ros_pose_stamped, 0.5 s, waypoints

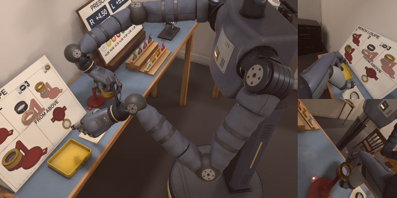R 542 -124 900, -1 0 -100, -98 20 1, 66, tips 15 6 124, 23 88 126, 7 88 125, -10 41 66, -22 39 60. L 627 104 967, 49 -59 -64, -77 -64 0, 41, tips 15 -8 124, 16 -85 125, 6 -44 74, -10 -40 66, -22 -39 60. Base. Camera 481 792 1702, -9 -72 -69, -99 13 0
right_pose: {position: {x: 0.5425, y: -0.1237, z: 0.9003}, orientation: {x: 0.633, y: -0.774, z: -0.001, w: 0.004}}
right_gripper: {position: 0.0663}
right_thumb: {thumb_x: 0.0149, thumb_y: 0.0063, thumb_z: 0.1244}
right_index: {index_x: 0.0235, index_y: 0.0876, index_z: 0.1255}
right_middle: {middle_x: 0.0068, middle_y: 0.0876, middle_z: 0.1254}
right_ring: {ring_x: -0.0101, ring_y: 0.0407, ring_z: 0.0655}
right_little: {little_x: -0.0216, little_y: 0.0387, little_z: 0.0595}
left_pose: {position: {x: 0.6269, y: 0.1042, z: 0.9667}, orientation: {x: 0.819, y: -0.386, z: 0.383, w: 0.182}}
left_gripper: {position: 0.0408}
left_thumb: {thumb_x: 0.0153, thumb_y: -0.0085, thumb_z: 0.1245}
left_index: {index_x: 0.0156, index_y: -0.0846, index_z: 0.1253}
left_middle: {middle_x: 0.0059, middle_y: -0.0439, middle_z: 0.0743}
left_ring: {ring_x: -0.0101, ring_y: -0.0402, ring_z: 0.0664}
left_little: {little_x: -0.0215, little_y: -0.0390, little_z: 0.0597}
base: {forward: 0.0000, left: 0.0000, turn_left: 0.000}

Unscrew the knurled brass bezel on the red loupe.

right_pose: {position: {x: 0.5427, y: -0.1241, z: 0.9000}, orientation: {x: 0.229, y: -0.973, z: -0.001, w: 0.003}}
right_gripper: {position: 0.0666}
right_thumb: {thumb_x: 0.0149, thumb_y: 0.0066, thumb_z: 0.1244}
right_index: {index_x: 0.0235, index_y: 0.0878, index_z: 0.1255}
right_middle: {middle_x: 0.0068, middle_y: 0.0878, middle_z: 0.1254}
right_ring: {ring_x: -0.0102, ring_y: 0.0407, ring_z: 0.0648}
right_little: {little_x: -0.0214, little_y: 0.0387, little_z: 0.0596}
left_pose: {position: {x: 0.6266, y: 0.1042, z: 0.9667}, orientation: {x: 0.819, y: -0.386, z: 0.384, w: 0.182}}
left_gripper: {position: 0.0406}
left_thumb: {thumb_x: 0.0153, thumb_y: -0.0087, thumb_z: 0.1244}
left_index: {index_x: 0.0156, index_y: -0.0848, index_z: 0.1253}
left_middle: {middle_x: 0.0059, middle_y: -0.0439, middle_z: 0.0736}
left_ring: {ring_x: -0.0101, ring_y: -0.0403, ring_z: 0.0665}
left_little: {little_x: -0.0211, little_y: -0.0397, little_z: 0.0594}
